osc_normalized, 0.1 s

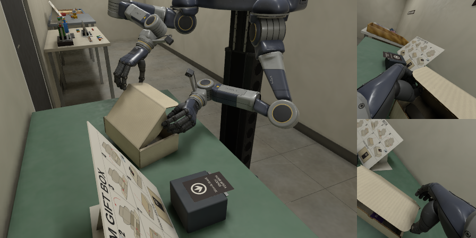R 470 -83 993, 17 2 -98, 98 10 18, 74, tips 2 0 123, 21 89 125, 4 89 125, -12 89 122, -27 89 109. L 472 100 906, 86 -34 -37, -42 -89 -15, 2, tips 19 -38 124, 22 -61 127, 5 -51 124, -12 -57 121, -27 -51 109. Base. Camera 946 690 1328, -59 -65 -48, -73 68 -2

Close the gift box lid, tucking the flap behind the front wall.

[0.054, 0.142, -0.011, -0.017, 0.132, -0.034, -0.58, 0.008, -0.007, 0.002, 0.001, 0.014, 0.000, 0.000, 0.010, 0.000, 0.000, 0.013, 0.000, -0.002, 0.008, -0.003, 0.001, 0.002, -0.001, 0.000, 0.000, 0.000, 1.00, 0.000, 0.000, 0.000, 0.000, 0.000, 0.000, 0.000, 0.000, 0.000, 0.000, 0.000, 0.000, 0.000, 0.000, 0.000, 0.000, 0.000, 0.000]
